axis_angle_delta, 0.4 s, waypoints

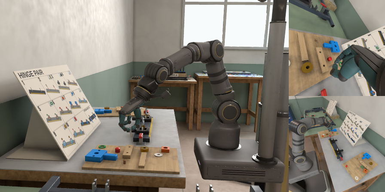R 440 317 69, 1 0 -100, 82 57 1, 0, tips 15 29 90, 16 44 92, 6 37 55. Base. Camera 336 1143 327, 7 -98 -17, -100 -7 2

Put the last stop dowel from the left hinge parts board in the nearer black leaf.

position: -1.8 -11.8 3.8; rotation: 0.01 -0.08 -1.00 28.0; gripper: 0.0; thumb: 0.1 0.4 -0.1; index: 0.1 -0.4 -0.2; middle: 0.0 0.0 0.0
base: 0.0 0.0 0.0
